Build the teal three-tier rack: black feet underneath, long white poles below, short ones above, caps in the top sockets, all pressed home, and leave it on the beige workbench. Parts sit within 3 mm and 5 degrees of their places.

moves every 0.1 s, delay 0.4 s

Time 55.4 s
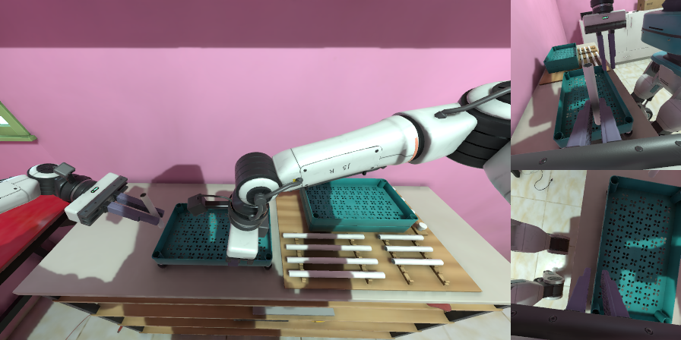C540 R491611294486599501501499600021e574524296 L440602316590542490489499401013e368555251 E500540

R557500496500500483500 L542511503500496500500e509507514
R557499497499500483500 L528515503500497500500e508507511
R557500497499500484500 L513518502e506507507
R554504496500500485500 L503513500
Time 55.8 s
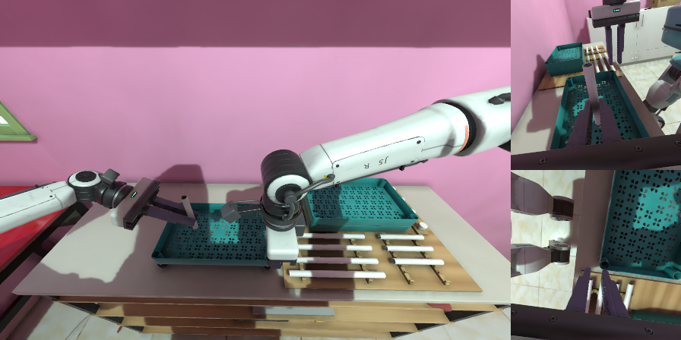C540 R517611293509600500501500600021e583518292 L463607317591542496495500400013e370558256 E500540

R548508497500500486500
R530515498499500491500
R511519499 L500499501
R502513500
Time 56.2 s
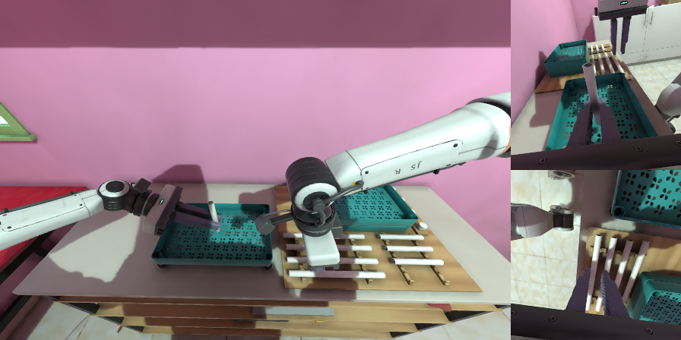C540 R542611291532595500501500600021e589516289 L473613318591542498498500400013e373561260 E500540

L500500500
hold
hold
hold
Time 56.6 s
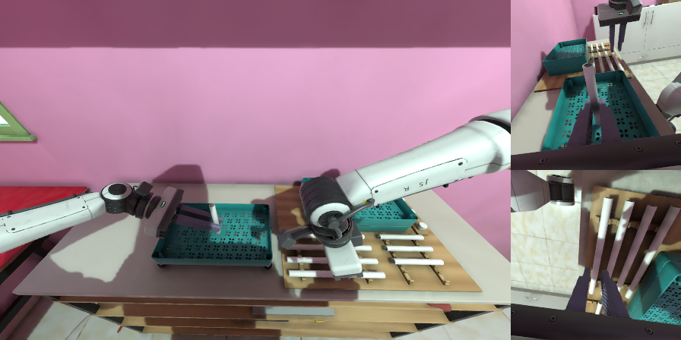C540 R553618290542591499501501600021e590520289 L473614318591542499499500400013e373561259 E500540

hold
R500507500 L500502500
R500514500 L500505500
R500517500 L500505500
R500517501501500499500 L500504501
R500516500e492507505 L500504500
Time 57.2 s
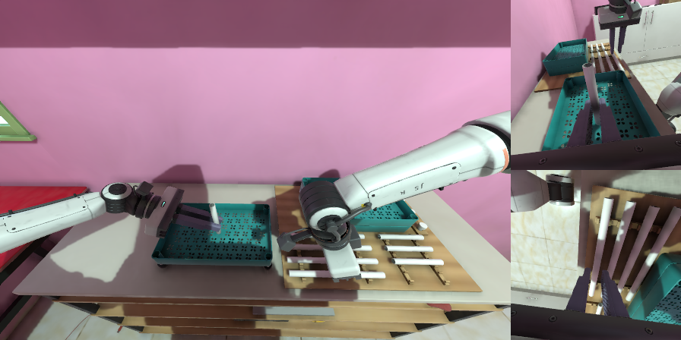C540 R553618291542591499501500600021e590521290 L473614318591542499499500400013e373561260 E500540

R500514500500500500479 L499506499
R500508501 L499508499499500501500
L499511498499500502500
R500500500 L499513498
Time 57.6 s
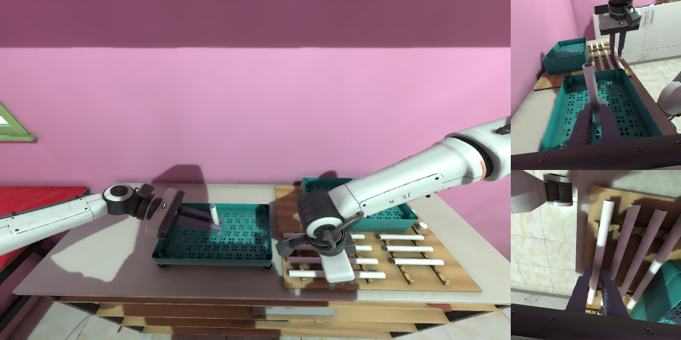C540 R553626291542591500501500600021e587525292 L473616319591542499499500400013e373562260 E500540

L499513498499500502500
L499511497499500503500
L498514497
L498516497499501503500
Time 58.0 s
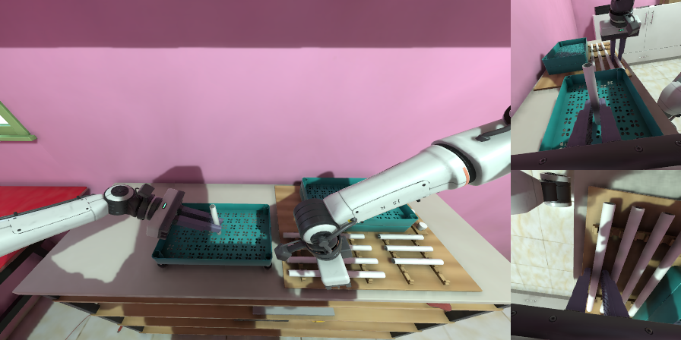C540 R552629291542591499501500600014e586526293 L473617319591542499499500400013e374563260 E500540

L498518496499501504500
L498519496
hold
hold
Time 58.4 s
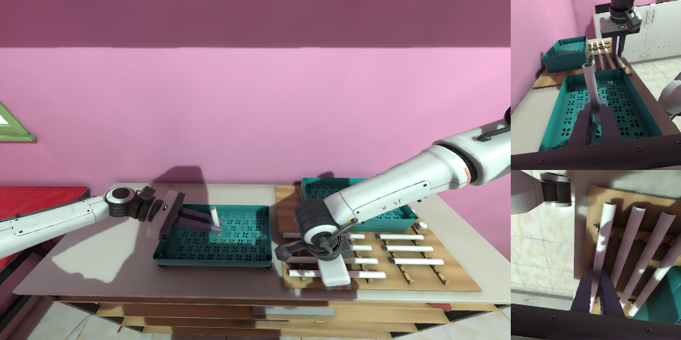C540 R553629291542591500501500600013e586526293 L473617319591542499499500400013e374563260 E500540

R499488501 L498512498499500503500
R496475502500500501500 L499508498499500502500
R484470507500500506500 L499504499500500501500
R471471512500500511500 L500499500500500500500
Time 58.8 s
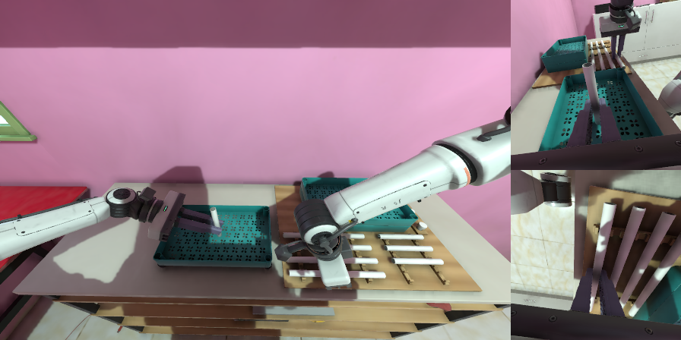C540 R553629291542591500501500600013e586526293 L473618319591542499499500400013e374564260 E500540

R461475516500500515500 L499487501
R456479518500500517500 L496474502
R454481518500500517500e501497499 L486465506500499500500
R454482518501500518500e499499500 L475461510500498500500
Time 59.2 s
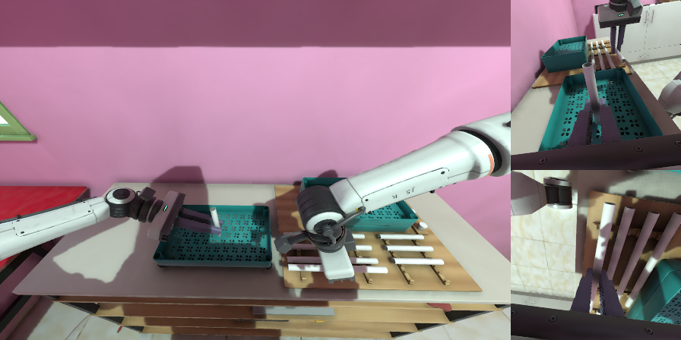C540 R548618293536593500501500600013e590519289 L473618319591542499499500400013e374564260 E500540

R454481519501500518500e502501500 L470459512500497500500
R455481519500500518500 L470459513500497500500
R454481518500500518500 L470459513500497500500
R454482518501500518500 L469460513500497499500
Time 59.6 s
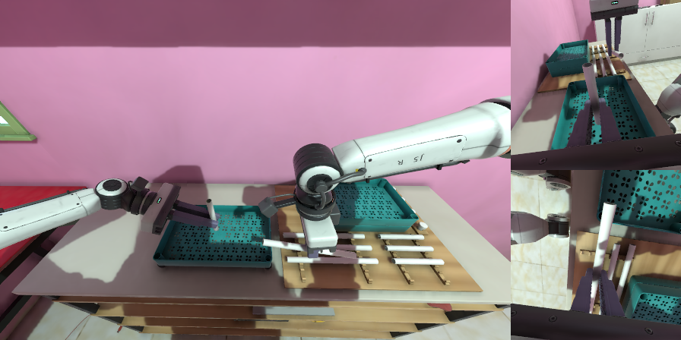C540 R528609300512599500501500600013e590518289 L468606321591542500500500400013e370557257 E500540

R453483519501500518500 L469460513500497499500
R453484519500500518500 L469459513500497500500e498487499
R453485519501500518500 L469459514500497500500e499486501
R453486520501500518500 L470460513500497500500e500488502
